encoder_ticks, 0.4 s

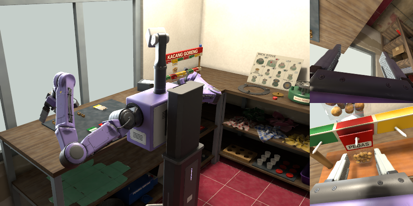R joints 143 112 50 75 97 47 -56, 491 -738 878, 90 -8 -43, -9 -100 0, 61. L joints 155 106 72 132 -33 -150 104, 357 444 1031, 47 17 -87, -34 94 0, 94. Torso joints 612. Base. Camera -858 1111 1621, 60 -71 -37, -76 -65 1
3671,3321,2618,2900,3151,2577,1416,61,3806,3257,2870,3553,1670,342,3233,94,612,0,0,2048

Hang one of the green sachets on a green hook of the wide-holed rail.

3434,3402,2873,3154,2909,2750,1626,61,3807,3258,2867,3553,1667,344,3231,94,612,0,0,2048
